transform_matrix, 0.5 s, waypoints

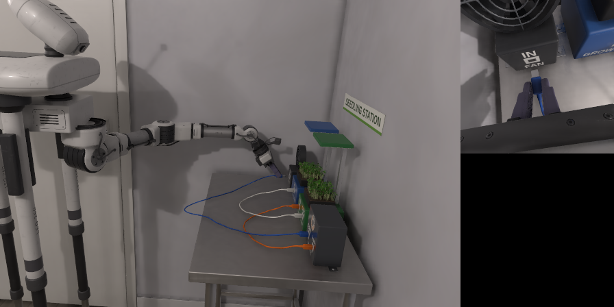R 934 357 50, 62 -2 -79, -4 -100 0, 16. Camera 657 -1081 612, 4 95 -32, 100 -2 5
matrix: 0.787 -0.038 0.615 0.934 -0.030 -0.999 -0.023 0.357 0.616 0.000 -0.788 0.050; gripper: 0.016

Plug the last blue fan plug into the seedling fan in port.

matrix: 0.787 -0.043 0.615 0.942 -0.035 -0.999 -0.026 0.357 0.615 -0.001 -0.788 0.051; gripper: 0.000
